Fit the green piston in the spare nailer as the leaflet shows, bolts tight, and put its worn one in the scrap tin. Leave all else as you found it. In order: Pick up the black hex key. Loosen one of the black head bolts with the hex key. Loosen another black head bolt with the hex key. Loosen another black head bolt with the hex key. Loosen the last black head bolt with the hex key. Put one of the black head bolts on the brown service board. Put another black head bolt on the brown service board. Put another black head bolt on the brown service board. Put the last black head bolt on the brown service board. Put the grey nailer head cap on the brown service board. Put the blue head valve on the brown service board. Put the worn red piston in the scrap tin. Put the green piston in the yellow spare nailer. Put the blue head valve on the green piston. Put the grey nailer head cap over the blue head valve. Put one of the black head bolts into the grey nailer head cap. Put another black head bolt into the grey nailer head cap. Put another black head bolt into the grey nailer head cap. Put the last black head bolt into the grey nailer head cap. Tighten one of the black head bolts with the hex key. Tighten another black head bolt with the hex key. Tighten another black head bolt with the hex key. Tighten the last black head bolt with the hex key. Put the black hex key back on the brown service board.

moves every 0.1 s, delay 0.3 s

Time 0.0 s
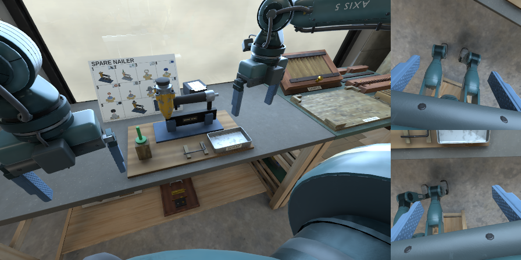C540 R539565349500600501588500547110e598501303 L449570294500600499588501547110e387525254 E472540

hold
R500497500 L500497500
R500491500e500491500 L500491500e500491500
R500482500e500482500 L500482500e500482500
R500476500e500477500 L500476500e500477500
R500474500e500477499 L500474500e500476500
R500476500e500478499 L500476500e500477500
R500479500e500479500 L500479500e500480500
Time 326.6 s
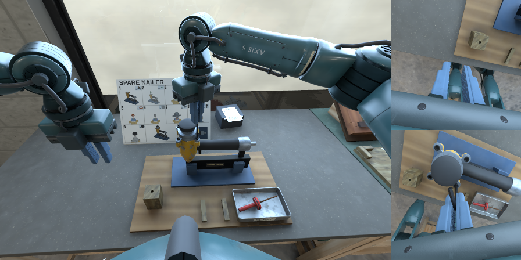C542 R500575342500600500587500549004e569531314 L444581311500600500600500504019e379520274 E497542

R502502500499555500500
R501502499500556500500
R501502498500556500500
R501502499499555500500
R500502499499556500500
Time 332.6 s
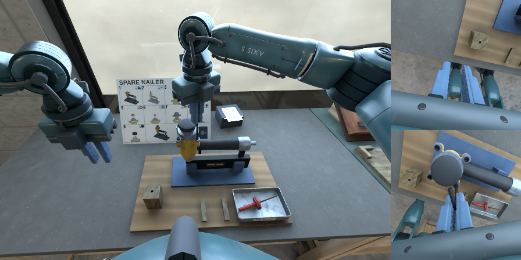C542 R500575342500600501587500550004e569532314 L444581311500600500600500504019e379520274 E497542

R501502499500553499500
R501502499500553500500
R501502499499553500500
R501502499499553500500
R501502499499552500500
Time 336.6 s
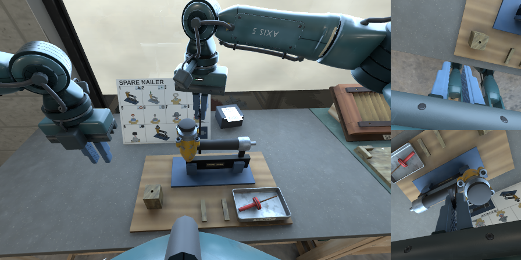C542 R503569338500600500401500511004e572522311 L444581311500600500600500504019e379520273 E497542

R511506477500445500500 L525508495490479496503
R511507477500445500500e515506496 L530510495487474495500
R511506478499445500500 L532510495487473495500
R510507478499445500500 L531509495488473495500
R508510479500446501500 L531509495488473495500e512503514
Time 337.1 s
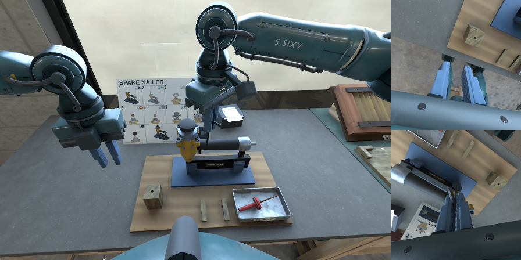C542 R509571326500600501448501414004e582526309 L453584309506599488595498530022e384521280 E497542

R506514482503450506500 L532509496487474494500e511504513
R504518485505456513500 L532509496487474494503
R499521487507463520500 L532509496488473495500
R496524488507468526500 L532509496488473495500
R495526489507470529500 L532508497488474495500
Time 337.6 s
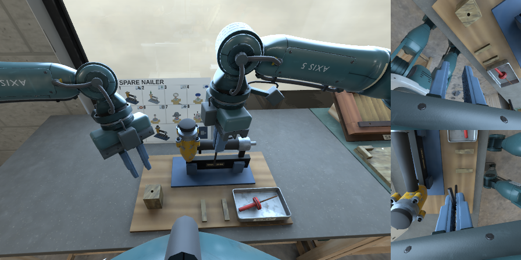C542 R513576316494600502532504405004e588532308 L468589307523594474573501569023e390522287 E497542

R494527490508471529500 L532508498488474494503
R494526490508472528500e532530463 L531508498488474494500e506506506
R495525491507472528500 L529508498488475495500
R497522491507475526500 L527507499489477496500
R497518492506478522500 L524507499490480496500
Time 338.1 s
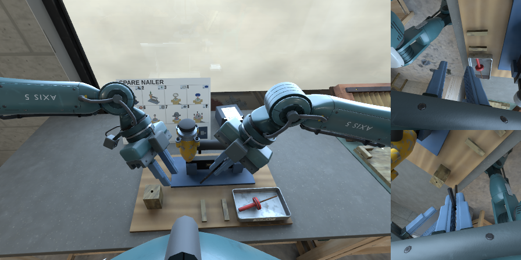C542 R510590310447585498569542441004e610551293 L486593305545584471532516594028e393528292 E497542

R498514493505484516500 L517505499493485497500
R498509496504489510500 L510503500496491498500
R500504498502494505500 L505501500498495499500
R500501499501497502500
hold
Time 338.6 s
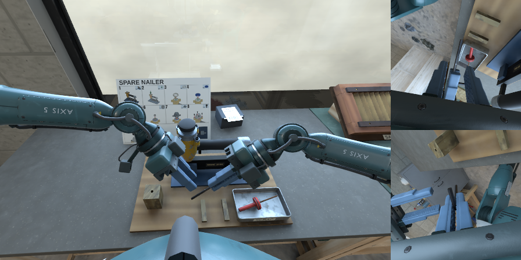C542 R509601305422560480563573473004e617563280 L498597304560576476499532595028e397530295 E497542

L500500500
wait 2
L505507498
L511513496501500499497
L513515496
L511514496500500500496
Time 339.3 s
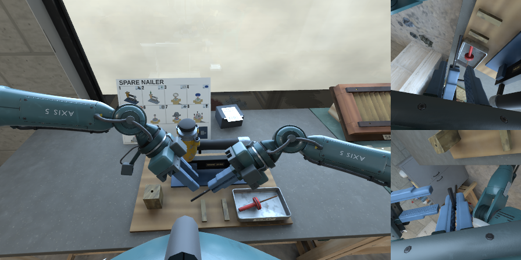C542 R509601305421558477562575477004e617565279 L499597304561576477496532595028e398531296 E497542

L511514496
L510512496
L506508498
hold
hold
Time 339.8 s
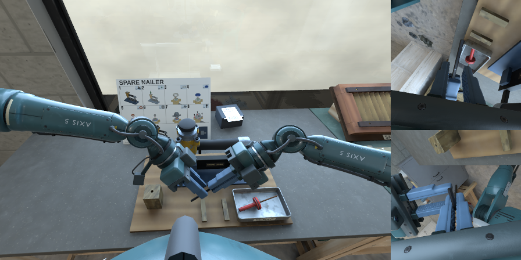C542 R509601305421558477562575477004e617565279 L505604302562575477496532595021e404533300 E497542

L500499500500500499496
hold
L500500500500500500500
L500500500500500500496
hold
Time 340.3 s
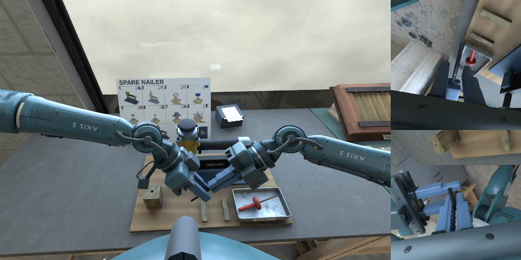C542 R509601305421558477562575477004e617565279 L506606302562575477497532595018e405534300 E497542

L500500500500500500496
hold
L500500500500500500497
hold
hold
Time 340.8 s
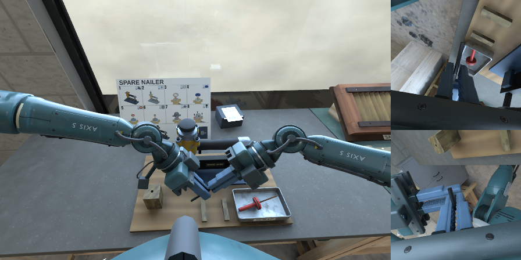C542 R509601305421558477562575477004e617565279 L506606302562575477497532595009e405534300 E497542

hold
L500500500500500500497
hold
R500500500499499501500
L500500500501501500505
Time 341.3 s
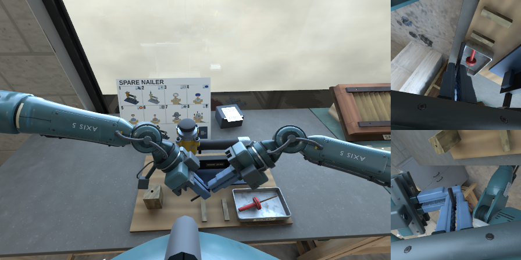C542 R509601305421558478562575477004e617565279 L506606302562575477496533594005e405534300 E497542

L500500500501501500500
R500500500500500500518
hold
hold
hold
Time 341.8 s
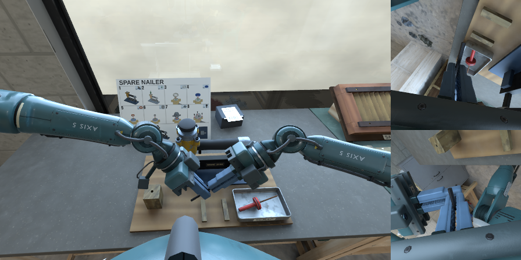C542 R509601305421557478561575477009e617565279 L506606302562575477496532595005e405534300 E497542

hold
hold
R517488504
R533477509 L501502500500500502500
R538475509501499497500 L504516501504501509500
R534480507502499494500 L507530502508503517500e550474517
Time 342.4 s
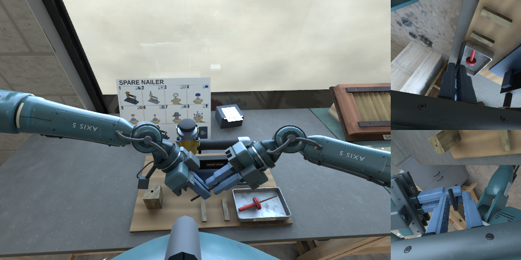C542 R509601305421557477561575477022e617565279 L506606301562575477497532595005e405534300 E497542

R529486506504498490500 L508536502509503522500
R525491503505497486500 L507537503510503523500
R523493501506497484500 L506536503511503522500
R523494501507497483500 L506535503510503521500
R524494501507497483500 L506535503510503522500e562510498
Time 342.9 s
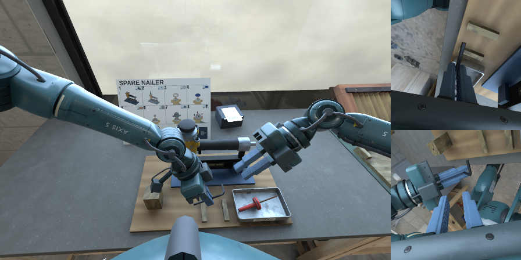C542 R529590309431569479572567482022e624555272 L509622302535592485494518598005e431524307 E497542

R524493502506497484500 L506532503509503521500e551523497
R524493502506497484500 L505519502506502513500e528519498
R524492502506497484500 Le509506499
R524492502506497484500
R524492502506498484500
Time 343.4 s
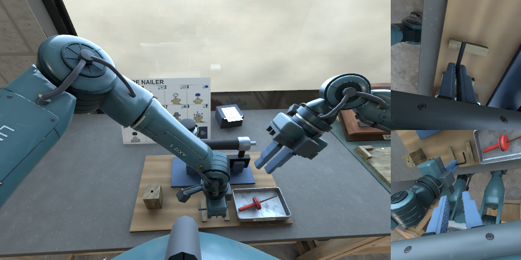C542 R541586310454587485589546492022e624550272 L512637304501600499496501600005e457527307 E497542

R524492502506497484500
R524492502506497484500e499490503
R524492502506497484500
R523491502506497485500
R514494501503498490500
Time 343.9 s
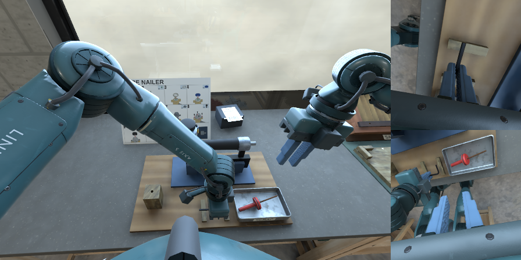C542 R554582311482598494598518501022e624546274 L513638304500600500496500600005e460529307 E497542

R505498500501500496500
hold
hold
L500508499e498510502
L499515499e494520504
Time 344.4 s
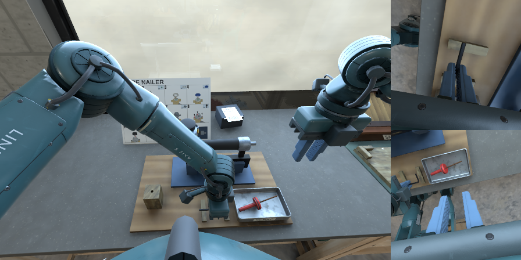C542 R562579312500600500600500504022e624543274 L513638304500600500496500600005e460529306 E497542

L499517500e493523504
L500514501e497517502
L500511500e499514501
R500500500 L500508499e498512501
L500504500e497508501
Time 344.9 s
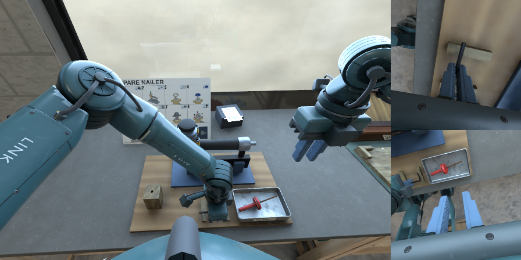C542 R562579312500600500600500504022e624543274 L513644304500600500496500600005e458537308 E497542

L500502500
hold
hold
L500500500500500500517
hold
hold
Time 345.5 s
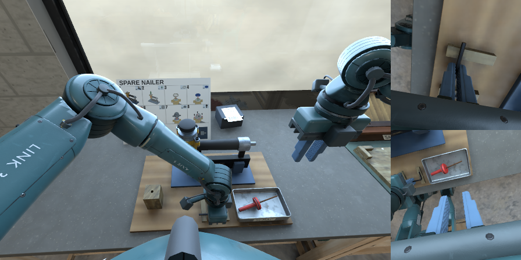C542 R562579312500600500600500504022e624543274 L513646304500600500496500600005e457541308 E497542

hold
hold
hold
L499489500e493496501
L498468500e482488503
L492457500
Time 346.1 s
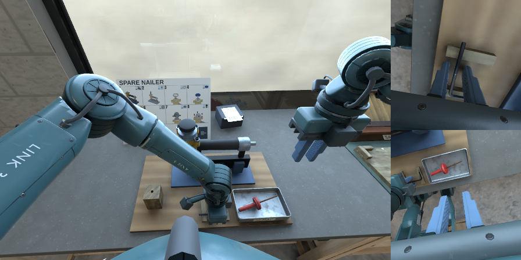C542 R562579312500600500600500504022e624543274 L513646304500600500496500600022e457541308 E497542

L481460499
L468469498
L459474500
L454477499
L452478499
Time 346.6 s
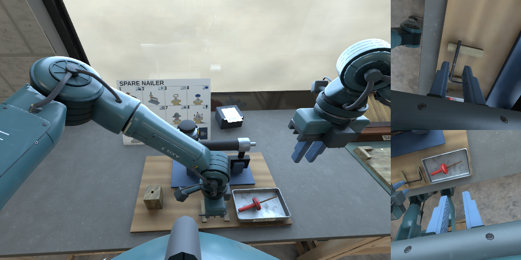C542 R562580312500600500600500504022e624543274 L509632304500600501496499600022e447533309 E497542

L452479499e454477484
L453479499
L454478499
L453478499
L453478499e446497468
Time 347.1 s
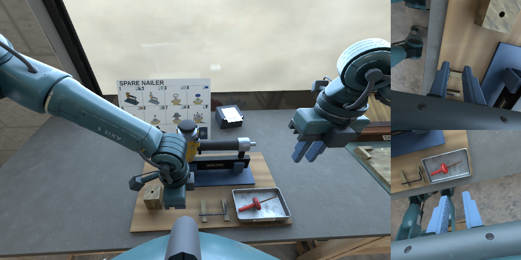C542 R562579312500600500600500504022e624543274 L482617303501600501496500600022e418516302 E497542

L452478499e443509463
L463484499e456513469
L482493499e480508485
hold
L501500501
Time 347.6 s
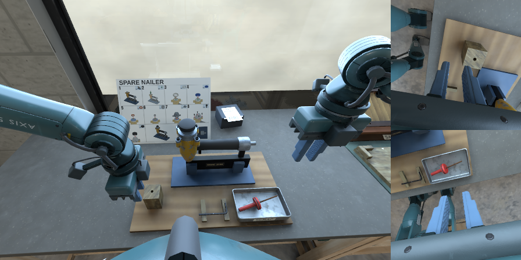C542 R562579312500600500600500504022e624543274 L459606303501600500496500600022e394515288 E497542

hold
hold
hold
hold
hold
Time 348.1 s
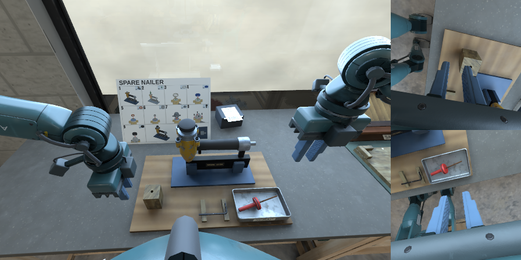C542 R562579312500600500600500504022e624543274 L454604302500600500496500600022e388517284 E497542

hold
hold
hold
hold
hold
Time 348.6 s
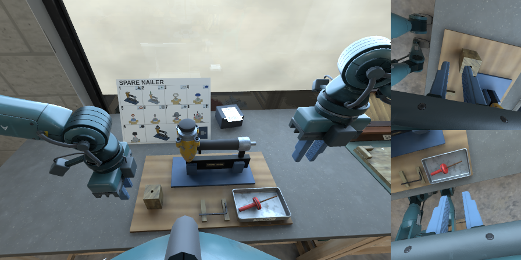C542 R562579312500600500600500504022e624543274 L454604303500600500496500600022e389517284 E497542

hold
hold
hold
hold
hold
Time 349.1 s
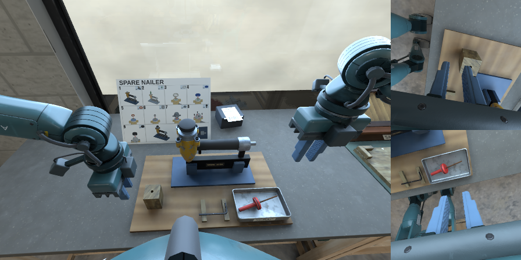C542 R562579312500600500600500504022e624543274 L454604303500600500496500600022e389517284 E497542

done
